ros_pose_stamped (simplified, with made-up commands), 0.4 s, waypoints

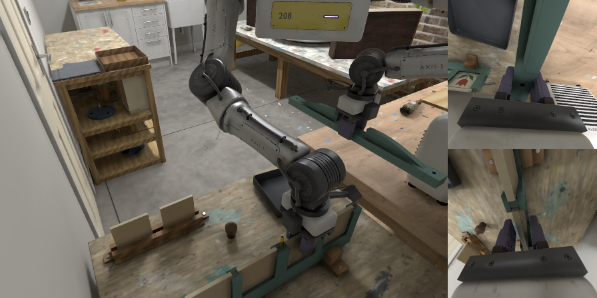R 580 33 949, 0 0 -100, 72 69 0, 29. L 267 144 1033, 0 0 -100, -69 73 0, 32. Base. Camera 970 -24 1443, -79 -21 -58, -24 97 -2
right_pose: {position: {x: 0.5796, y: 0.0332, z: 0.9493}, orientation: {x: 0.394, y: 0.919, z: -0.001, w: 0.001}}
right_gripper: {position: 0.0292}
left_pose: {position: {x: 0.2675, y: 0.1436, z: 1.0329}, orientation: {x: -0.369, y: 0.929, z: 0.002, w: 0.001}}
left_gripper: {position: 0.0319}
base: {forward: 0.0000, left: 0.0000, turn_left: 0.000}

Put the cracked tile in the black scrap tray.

right_pose: {position: {x: 0.5789, y: 0.0333, z: 0.9498}, orientation: {x: 0.394, y: 0.919, z: -0.001, w: 0.002}}
right_gripper: {position: 0.0002}
left_pose: {position: {x: 0.2675, y: 0.1437, z: 1.0336}, orientation: {x: -0.365, y: 0.931, z: 0.000, w: 0.002}}
left_gripper: {position: 0.0002}
base: {forward: -0.0004, left: -0.0004, turn_left: 0.000}
